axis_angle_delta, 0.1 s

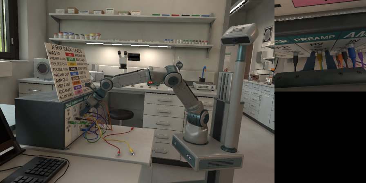R 778 -2 139, 56 -21 -80, -35 -94 -1, 26. Base. Camera 710 1080 439, -21 -97 -15, -98 21 6

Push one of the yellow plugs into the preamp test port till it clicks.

position: 0.0 0.1 -0.1; rotation: -0.30 -0.91 0.28 0.4
base: 0.0 0.0 0.0
